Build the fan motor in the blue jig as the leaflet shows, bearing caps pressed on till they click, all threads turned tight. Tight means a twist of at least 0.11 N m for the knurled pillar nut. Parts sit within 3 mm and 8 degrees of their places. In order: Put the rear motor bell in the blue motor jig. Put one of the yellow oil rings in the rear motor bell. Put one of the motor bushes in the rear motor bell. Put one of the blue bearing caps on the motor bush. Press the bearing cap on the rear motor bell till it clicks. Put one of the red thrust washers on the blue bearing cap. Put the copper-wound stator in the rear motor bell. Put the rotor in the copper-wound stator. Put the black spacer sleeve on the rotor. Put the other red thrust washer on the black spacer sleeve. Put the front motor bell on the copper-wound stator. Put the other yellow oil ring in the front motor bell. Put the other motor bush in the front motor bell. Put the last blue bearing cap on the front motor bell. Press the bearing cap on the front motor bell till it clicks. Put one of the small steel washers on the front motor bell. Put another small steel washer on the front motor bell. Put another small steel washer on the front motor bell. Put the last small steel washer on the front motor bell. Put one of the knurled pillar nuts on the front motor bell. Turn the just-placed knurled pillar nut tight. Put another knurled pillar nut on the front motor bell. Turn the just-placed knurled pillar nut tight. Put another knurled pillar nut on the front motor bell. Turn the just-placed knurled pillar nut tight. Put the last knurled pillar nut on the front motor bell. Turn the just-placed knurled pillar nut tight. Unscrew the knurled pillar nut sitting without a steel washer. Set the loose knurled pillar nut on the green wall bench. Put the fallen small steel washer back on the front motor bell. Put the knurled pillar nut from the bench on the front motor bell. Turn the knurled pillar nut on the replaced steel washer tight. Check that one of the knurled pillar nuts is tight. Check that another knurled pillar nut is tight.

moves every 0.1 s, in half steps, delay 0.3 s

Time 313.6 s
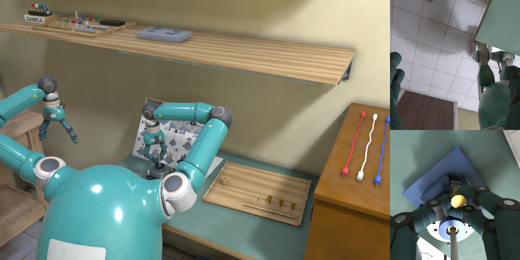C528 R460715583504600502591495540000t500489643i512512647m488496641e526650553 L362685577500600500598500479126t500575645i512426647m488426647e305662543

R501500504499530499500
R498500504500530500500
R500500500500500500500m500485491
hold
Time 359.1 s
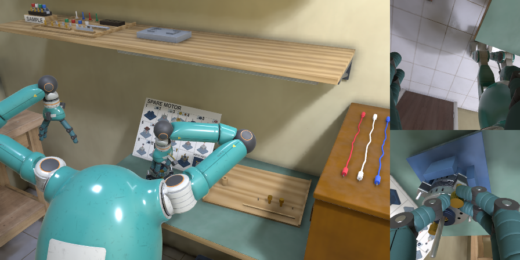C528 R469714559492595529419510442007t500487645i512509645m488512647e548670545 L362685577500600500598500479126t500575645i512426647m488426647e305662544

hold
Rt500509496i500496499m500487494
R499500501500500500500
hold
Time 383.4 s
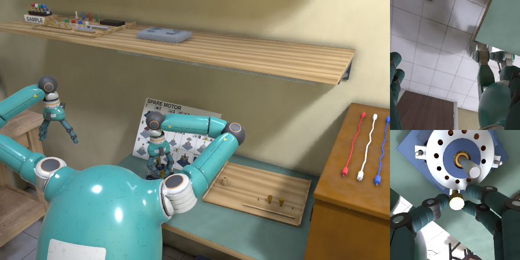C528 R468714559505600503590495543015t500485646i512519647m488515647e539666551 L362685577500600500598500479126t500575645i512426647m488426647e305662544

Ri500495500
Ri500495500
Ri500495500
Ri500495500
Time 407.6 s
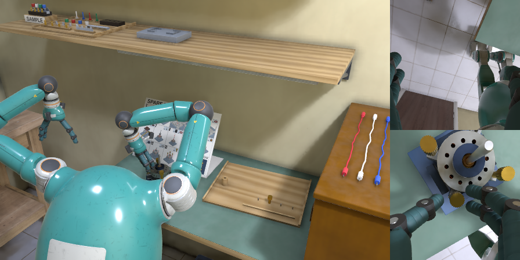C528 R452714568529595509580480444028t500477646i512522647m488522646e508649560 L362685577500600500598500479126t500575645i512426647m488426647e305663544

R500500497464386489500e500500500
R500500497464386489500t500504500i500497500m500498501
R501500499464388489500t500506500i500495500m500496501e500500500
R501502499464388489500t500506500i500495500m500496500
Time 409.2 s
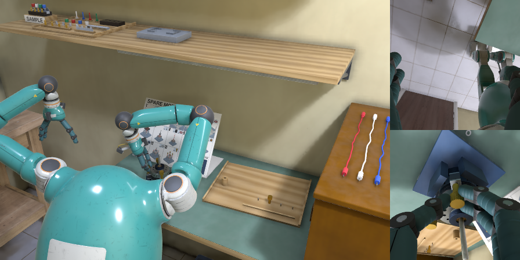C528 R452714567530595508514487598008t500488646i512512647m488514647e509651560 L362685577500600500598500479126t500575645i512426647m488426647e305663544

R500500503536612511500t500510496i500492497m500491497e494466481
R500500503536612511500i500491496m500490496
R500500503536614511500
R501500501536612511500t500510496e490468480
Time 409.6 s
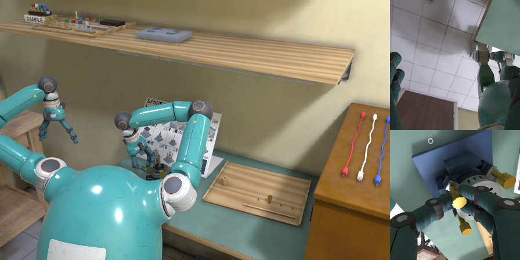C528 R452714567529595508576472558008t500488645i512513647m488514647e507644557 L362685577500600500598500479126t500575645i512426647m488426647e305663544

R501498501536614511500t500507497i500493497m500494498
R503498500536612511500t500508497m500494498
R503498500536614511500t500510496i500492496m500493498e485464474
R501498499536614511500t500511496i500491496
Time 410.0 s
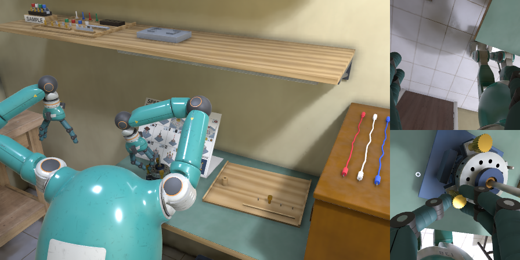C528 R452714568529595508593474474008t500488645i512513647m488513646e506638553 L362685578500600500598500479126t500575645i512426647m488426647e305663544

R500498500535612509500t500510496i500493497m500495499e491486490
R500498500535608509500t500509496e497498500
R500500500535608509500t500511495i500493497e499498499
R500500500536608511500t500509496i500495498m500496499e498494494
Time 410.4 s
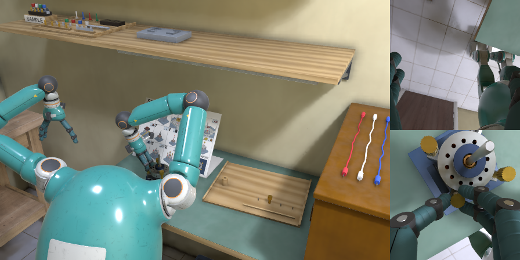C528 R452714568529595508532498405008t500487646i512512646m488512646e503632548 L362685577500600500598500479126t500575645i512426647m488426647e305663544

R500500500535608512500m500495499e499496496
R500498500533608511500t500511495i500495498m500494498e500496497
R500498500525580507500t500512495i500494498m500493498
R499500499513536502500t500513494
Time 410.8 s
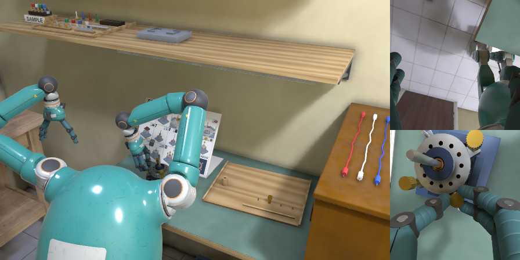C528 R453714568529595508462520409008t500487646i512511646m488512646e503631548 L362685577500600500598500479126t500575645i512426647m488426647e305663544

hold
hold
hold
Rt500509496i500496499m500495498e504506504
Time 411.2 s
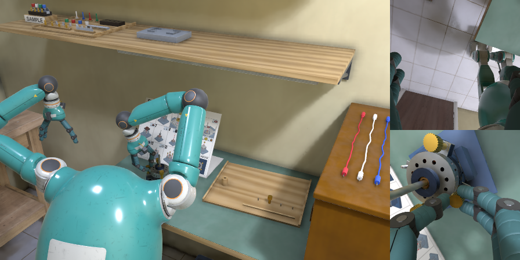C528 R453714568530595508426528440008t500487646i512511645m488512646e503630547 L362685577500600500598500479126t500575645i512426647m488426647e305663544

R499500501497492500500t500503499i500499500m500499500e510520515
R499500501486454496500t500499500i500501500m500501500e523550538
R499500501474410491500t500498500i500503500m500503500
R499502501467392489500t500497499i500504500m500504500
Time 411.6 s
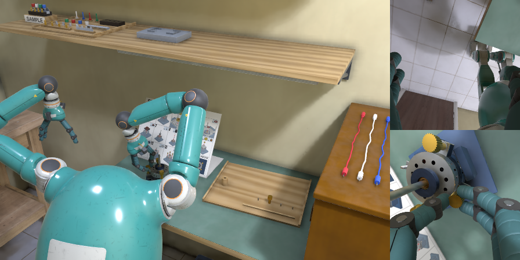C528 R453714568529595508427528438009t500486646i512511645m488512646e504632548 L362685577500600500598500479126t500575645i512426647m488426647e305663544

R497502500465388488500t500496499i500504500m500505500
R497500500464388489500t500493499i500509500m500507500e503526516
R499500501465390488500i500507501
R500502500465392488500t500497500i500504501
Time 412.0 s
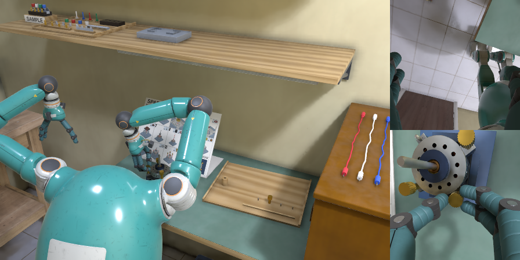C528 R452714568529595509491512401017t500482646i512515646m488516646e507642555 L362685577500600500598500479126t500575645i512426647m488426647e305662544

R499502499464390489500e505526514
R499500499464386489500
R499500499465386491500
R500502497464388489500
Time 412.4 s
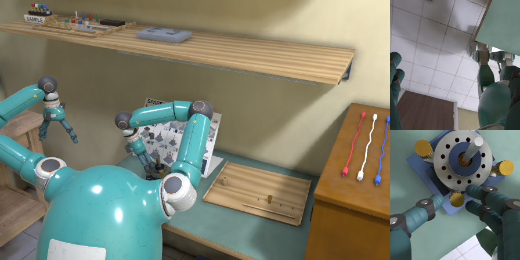C528 R452714568529595508567485427027t500477646i512521646m488521646e508648559 L362685577500600500598500479126t500575645i512426647m488426647e305663544

R500502497464388489500e498514507
R499500499464388489500e497498500
R500498497464386489500t500504500i500497500m500497500e500500500
R501500499465386491500t500505500i500495500m500495500e500496497
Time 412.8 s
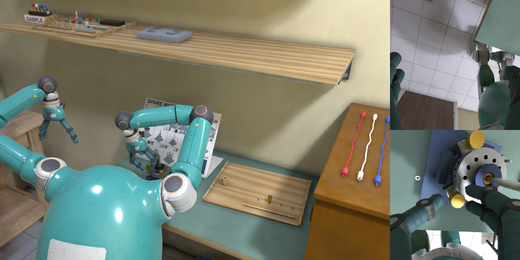C528 R452714568529595508594470518027t500477646i512521646m488521646e509653561 L362685578500600500598500479126t500575645i512426647m488426647e305663544

R501500499465386491500t500505500
R501500499464388489500t500505500i500495500m500495500e504504502
R503500500464386489500t500505500i500495500m500495500e503502500
R503498500464386489500t500505500i500495500m500495500e503508503
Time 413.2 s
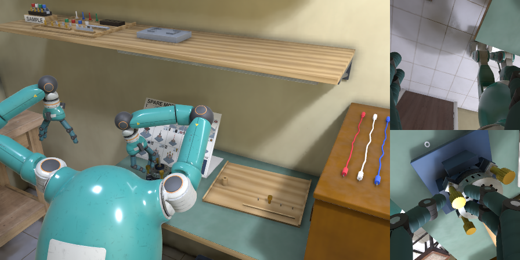C528 R452714567529595508544479587018t500482646i512517647m488517646e509654561 L362685577500600500598500479126t500575645i512426647m488426647e305663544

R501500499467392489500t500503500i500495500m500495500e501498499
R500500500478430493500t500500499i500498500m500501500
R500500500493478498500t500505498i500497499m500497499
R500502500511538504500t500509496i500495497m500494497
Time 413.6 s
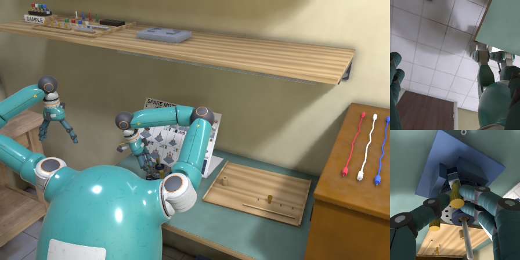C528 R453714567529595508473500596011t500486646i512513647m488513647e509654561 L362685577500600500598500479126t500575645i512426647m488426647e305663544

R500500500528586507500t500511496i500494497m500492497
R497500500535610509500t500508497i500496498m500494498
R499500501536612511500
R499500501536612511500m500493497
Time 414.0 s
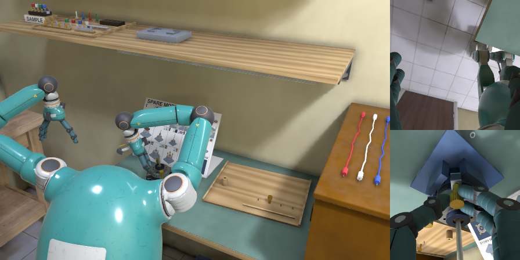C528 R453714567529595508493494600009t500487645i512512646m488513647e509652561 L362685577500600500598500479126t500575645i512426647m488426647e305663544

R499500501536614511500i500495498e493466483
R500500503536612511500t500508497i500494498m500492497
R500500503536612511500m500491496
R500500503536612511500i500493497e491468481
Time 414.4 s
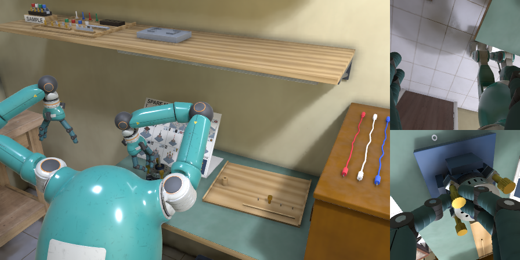C528 R452714567529595508576472558008t500488645i512512646m488514647e508646558 L362685577500600500598500479126t500575645i512426647m488426647e305663544

R501500501536614511500i500493497m500492497
R501498501536614511500
R501498501536612511500e487466477
R501498501536614511500t500507497m500494498
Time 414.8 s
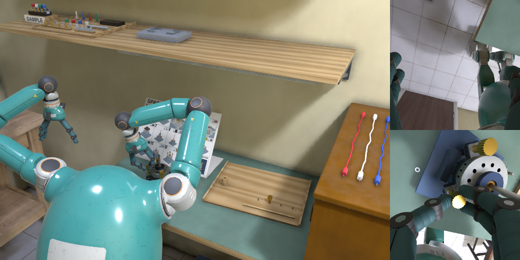C528 R452714568529595508593474474008t500488645i512512647m488512646e506640554 L362685577500600500598500479126t500575645i512426647m488426647e305663544

R501498501536614511500t500506498i500494498m500496499
R500500500535610509500e492484488
R500500500535610509500i500495498
R500500500535606509500t500508497e498494494
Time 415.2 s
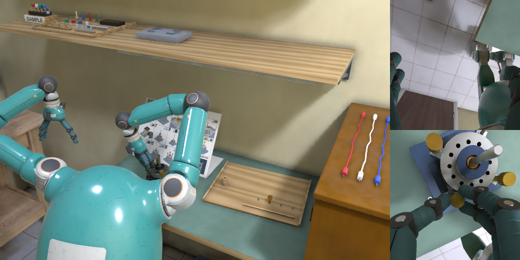C528 R452714568529595508541495409008t500487645i512512646m488512646e504633549 L362685577500600500598500479126t500575645i512426647m488426647e305663544

R500498500536608511500t500509496i500494497m500495498e500498497
R500500500535608512500t500511495m500494498e499494496
R500500500533606511500e500496497
R500500500525580507500
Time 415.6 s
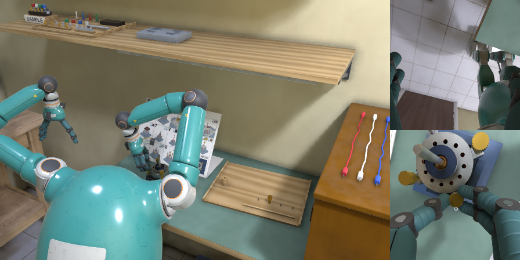C528 R453714568529595508462520410008t500486646i512511646m488512646e503632548 L362685577500600500598500479126t500575645i512426647m488426647e305663544

R500498500511538504500
hold
Rt500508497i500498500m500497499
Rt500509496m500496499
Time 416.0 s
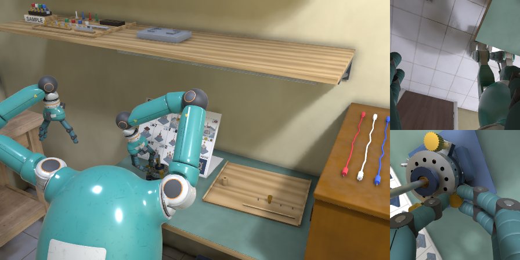C528 R453714568529595508425528440008t500486646i512510645m488512646e503630547 L362685577500600500598500479126t500575645i512426647m488426647e305663544

Rt500510495i500496499m500495498
Rt500509497i500497500m500496499
R497500500501500499500
hold
Rt500509496
Rt500510495i500497499
Rt500512495i500496499m500495498
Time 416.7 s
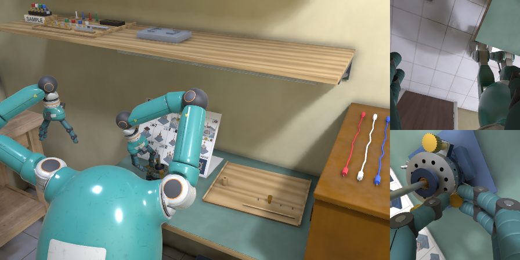C528 R453714568529595508425528440009t500486646i512511646m488512646e503630547 L362685577500600500598500479126t500575645i512426647m488426647e305663544

Rt500508497i500497499m500496499e504504504
Rt500502500i500499500m500499500
R500500500497488500500t500499500i500501500m500501500e513522518
R499500501485448495500t500498500i500503500m500503500e523556541
R499502501471408491500t500497499i500504500m500504500
R499502501465392488500t500496499i500505500m500505500
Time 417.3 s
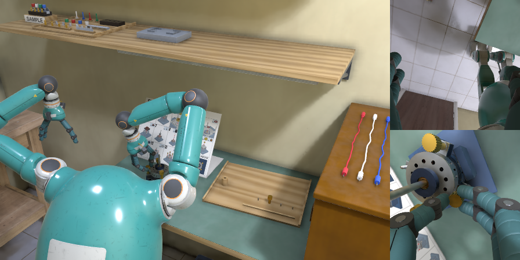C528 R453714568529595508428528437011t500484647i512511646m488512646e504632549 L362685577500600500598500479126t500575645i512426647m488426647e305662544

R499500501465388488500t500493499i500509500m500507500
R497500500464390489500t500495499i500507500e505522514
R499500499465392491500t500498500i500504501
R499502499467390489500
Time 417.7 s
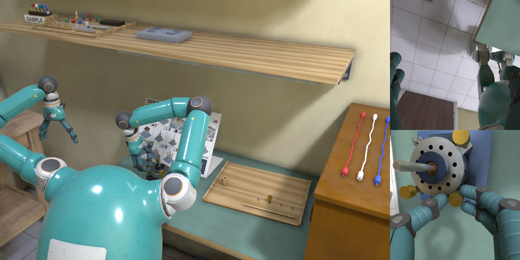C528 R452714568529595508493511401021t500479646i512517646m488518646e507643556 L362685577500600500598500479126t500575645i512426647m488426647e305663544

R499502499465388488500e502526514
R499500499464386489500
R499500499464386489500
R500502497464388489500
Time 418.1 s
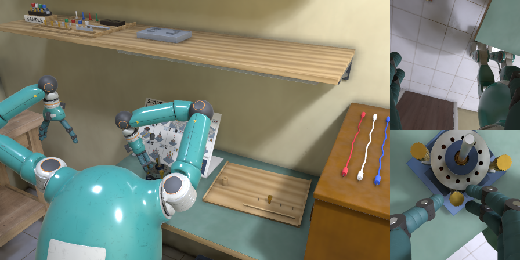C528 R452714568529595508568485428027t500477646i512521647m488521646e508648559 L362685577500600500598500479126t500575645i512426647m488426647e305663544

R500502497465388488500e500504503
R500500497464386489500e499496499
R500498497464388489500t500505500i500495500m500496500e500500500
R501500499464386489500t500506500i500494500e503508503
